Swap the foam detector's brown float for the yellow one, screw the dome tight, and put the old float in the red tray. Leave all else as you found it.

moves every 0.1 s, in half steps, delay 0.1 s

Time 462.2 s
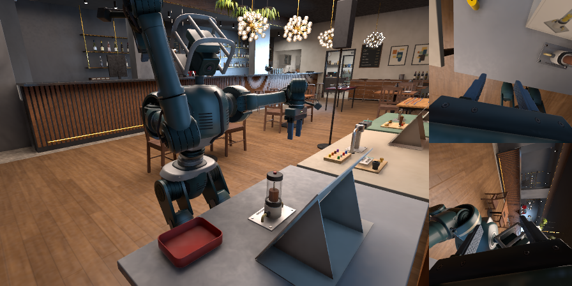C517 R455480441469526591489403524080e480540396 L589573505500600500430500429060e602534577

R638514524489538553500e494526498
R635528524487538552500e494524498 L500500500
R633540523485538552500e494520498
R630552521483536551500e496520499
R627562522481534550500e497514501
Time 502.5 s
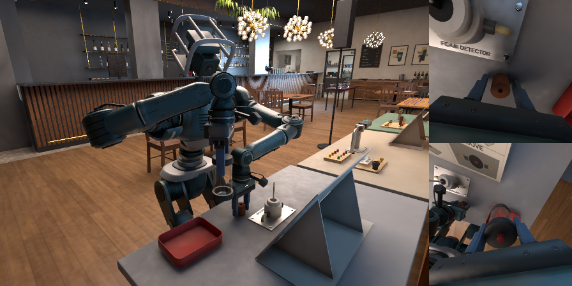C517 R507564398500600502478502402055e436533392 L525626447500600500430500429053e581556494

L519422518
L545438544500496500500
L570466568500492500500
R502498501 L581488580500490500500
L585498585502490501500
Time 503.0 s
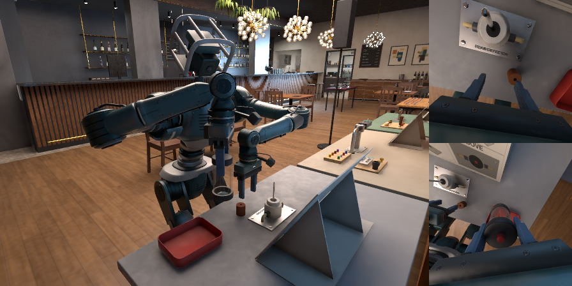C517 R507564398500600502478502402055e436533392 L536612457500600499433499426062e595548508

L585502585503490499500
L586502583501490498500
L590502578500490500500
L596502573502490501500
L601502562503492499500
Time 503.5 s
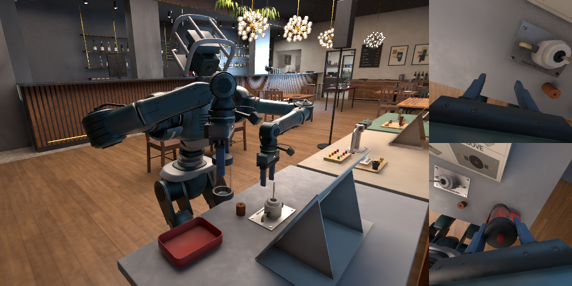C517 R507564398500600502478502402055e436533392 L560612479500600499440499420062e607546541

L604502552501492498500e503480605
L612500541500490500500e495480590
L614498530500490500500e492490574
L615500521501490498500
L617500515501490498500
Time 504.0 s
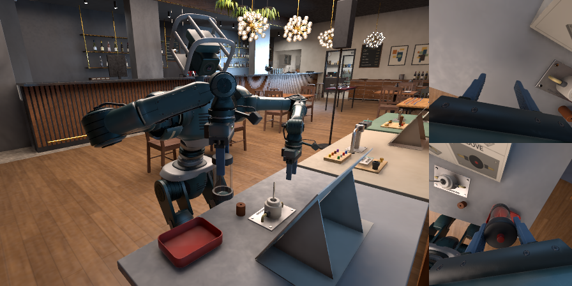C517 R507564398500600502478502402055e436532392 L589612491500600499448499415062e606543564

L620500510500490500500
L619500509500490500500
L619500509501490498500
L617500508501490498500
L615500507500490500500
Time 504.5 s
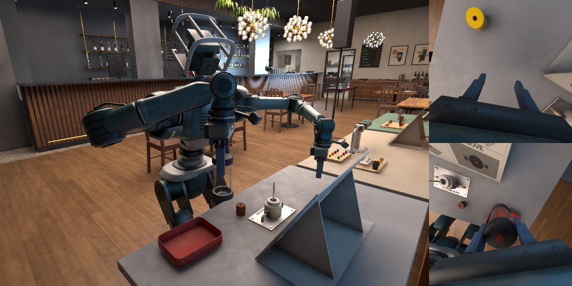C517 R507564398500600502478502402055e436532392 L622612494500600500456500410062e606543565

L608500507498492499500
L594498507499494497500
L574498504499494497500
L549500501
L529500500501498498500
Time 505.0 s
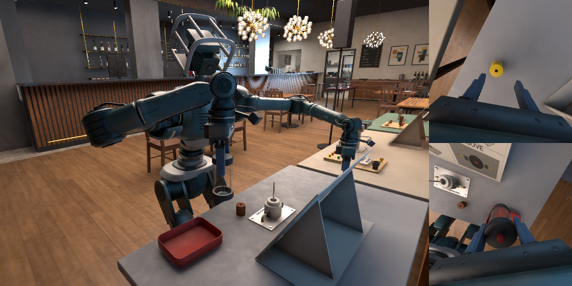C517 R507564398500600502478502402055e436532392 L647612496500600499462499408062e607544557

L513500499
hold
hold
hold
hold
L497510505
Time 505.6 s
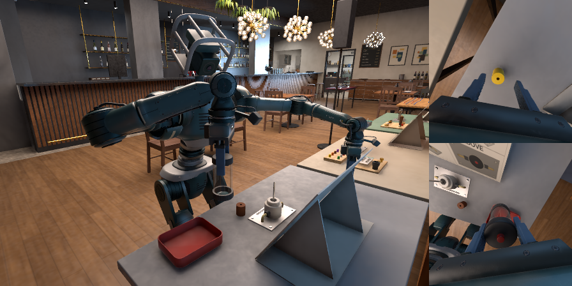C517 R507564398500600502478502402055e436532392 L649612496500600500462500407062e607544556

L492522509500500500490e500500507
L489538509
L490550508
L494558506
L499552502
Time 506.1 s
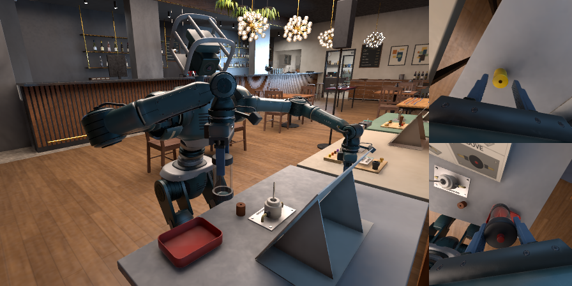C517 R507564398500600502478502402055e436532392 L647623498500600500462500407052e606547557

L499538497
L500522500
L500510500
hold
hold
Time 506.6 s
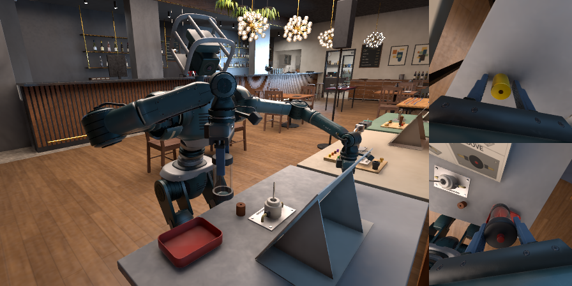C517 R507564398500600502478502402055e436532392 L647629498500600500462500407052e606550556

L500498500500500500475
hold
L500500500
hold
hold
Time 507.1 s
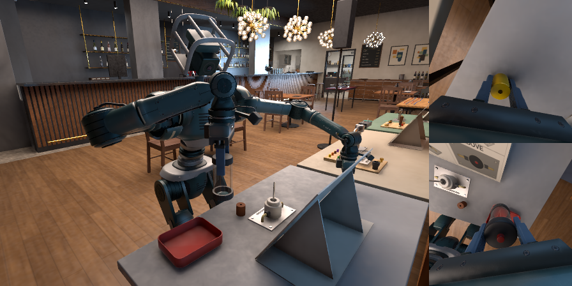C517 R507564398500600502478502402055e436532392 L647629498500600500462500407033e606550556

hold
L500500500500500500493
L500500500500500500504
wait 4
L500484500
L500464500
L500432500
L494408498
L469404482500504500500
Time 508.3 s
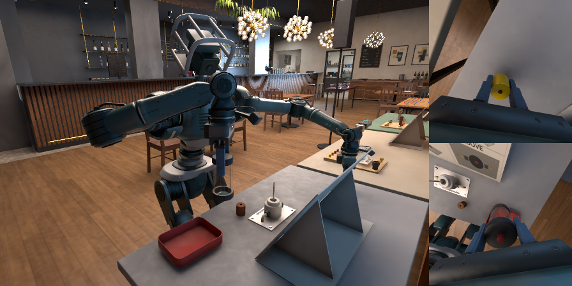C517 R507564398500600502478502402055e436532392 L647618498501600500462500407033e607545559

L439418465500506500500
L416444449500510500500
L402468442501512503500e505482482
L395478438501514503500e503484471
L395478438500512500500
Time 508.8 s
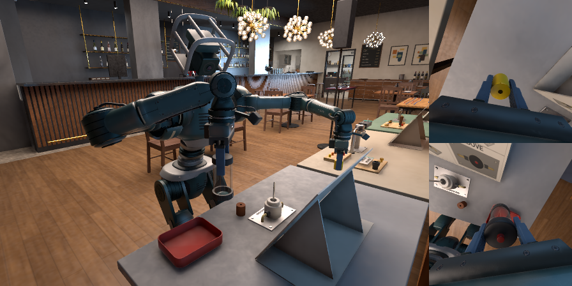C517 R507564398500600502478502402055e436532392 L627602486500600500455500411033e607539557

L394478439500512500500
L394478439501512503500
L395478438501514503500
L397478439500514500500
L397478439500512500500e490480424
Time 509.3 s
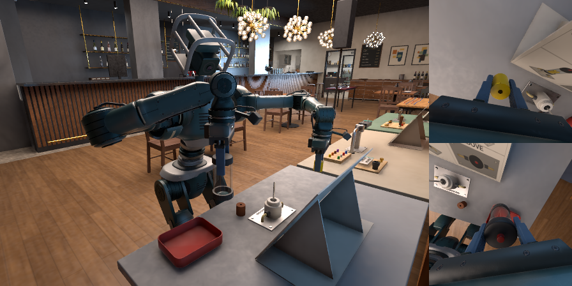C517 R507564398500600502478502402055e436532392 L599596470500600500445500417033e607537542

Re500498500 L395478438499512502500e485478418
L395478438499512502500e480484415
L397478439500512500500e473490410
L400480441500512500500e468490414
L405482444499512502500
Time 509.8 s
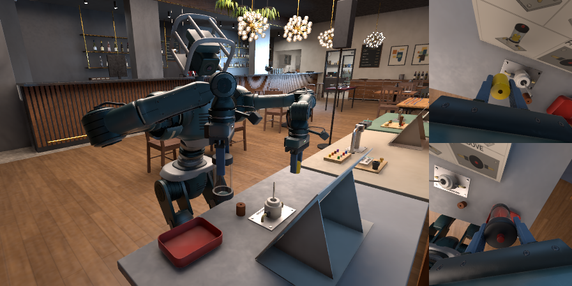C517 R507564398500600502478502402055e436532392 L570590453500600500436500424033e600532518

L422492455499510502500
L439502465500508500500
L467514481
L487520491
L498516499
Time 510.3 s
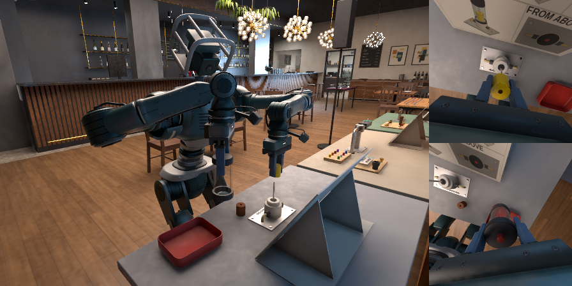C517 R507564398500600502478502402055e436532392 L554590444500600500431500428033e594533506

hold
hold
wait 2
L500502500
L500506500
L500510500
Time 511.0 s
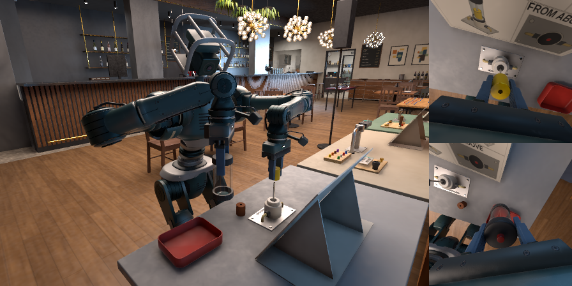C517 R507564398500600502478502402055e436532392 L554592443500600500431500428033e594533506

L498512499
L498512499
L499512502
L501512503
L500512500
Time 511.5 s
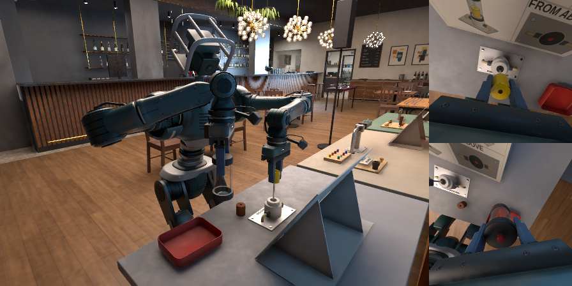C517 R507564398500600502478502402055e436532392 L554595444500600500431500428033e594535506

hold
L500502500
hold
hold
L500512500
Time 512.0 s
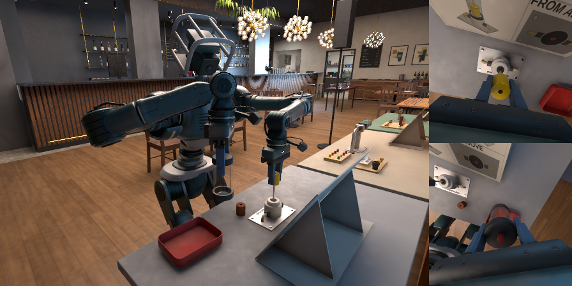C517 R507564398500600502478502402055e436532392 L554596444500600500431500428033e594536506

L500524500
L500538500
L500548500
L500552500
L499548497
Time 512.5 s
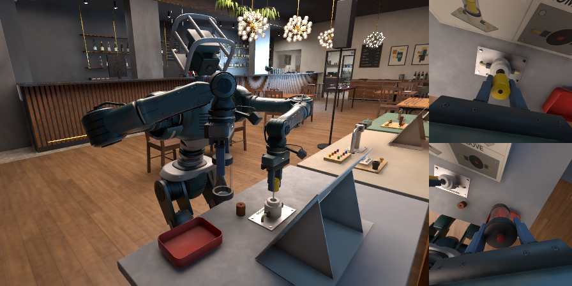C517 R507564398500600502478502402055e436532392 L554605444500600500431500428033e594541506

L500536500
L500524500
L500512500
L500504500
hold
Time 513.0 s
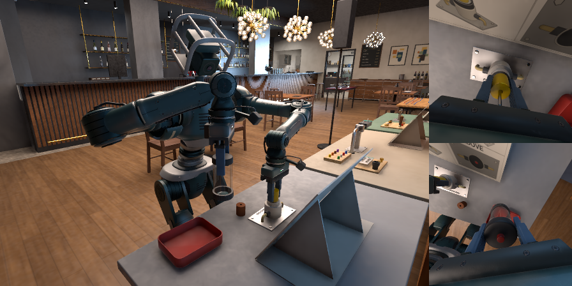C517 R507564398500600502478502402055e436532392 L554612443500600500431500428033e593544505

hold
L500500500500502500519
hold
hold
hold
hold
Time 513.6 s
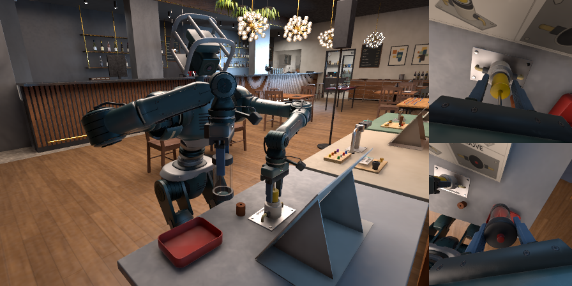C517 R507564398500600502478502402055e436532392 L554612443500600500430500429052e593544505

hold
L500492500
L500478500
L502456501
L502428501
R504500505500498500500 L503408507500500500508
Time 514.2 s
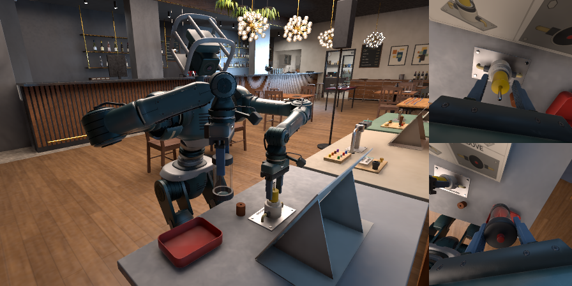C517 R507564398500600502478502402055e436532392 L554606443500600500430500429052e594539506

R513500513500496500500 L509398518
R531502530498490499500 L523414542
R551502550498482499500 L541444573
R567502566500476500500 L552466592
R576504574500474500500 L556474600e538484609
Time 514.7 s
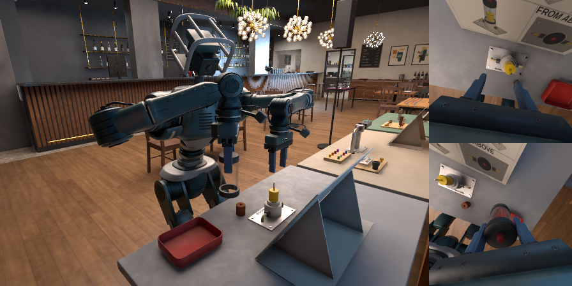C517 R515565406500600501488501401055e447531391 L561585455500600500430500429060e601530521

R578504578500472500500 L556478600
R578504578500472500500e598484515 L555480599
R580504579500472500500 L556478600
R580504579500472500500 L556478600
R576504577501472498500 L554478596
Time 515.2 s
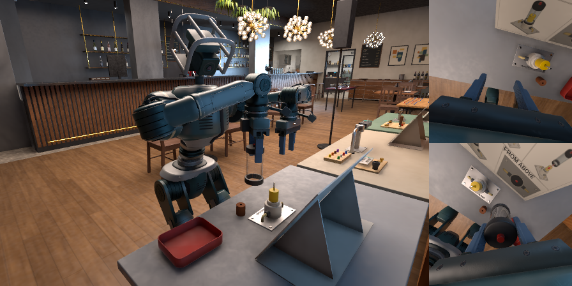C517 R537566427499600501514501401055e474528395 L576578481500600499430500429060e607529553

R573504575501474498500 L552478595
R560510561499478497500 L547482584
R545518544498484499500 L539486569500502500500
R527524525500490500500 L528488548
R512524510 L518492531
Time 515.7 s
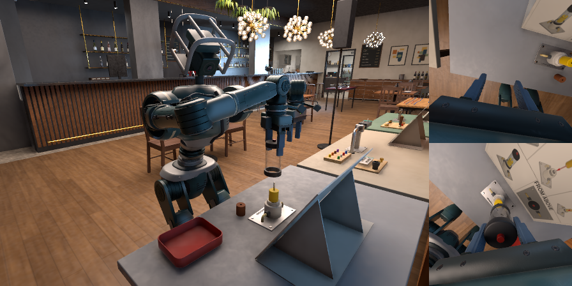C517 R553569443500600501534501406055e491529403 L588573503500600499429499429060e602532577

R503516502501498498500 L511496517
hold
L502500501
R500500500
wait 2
R500512500
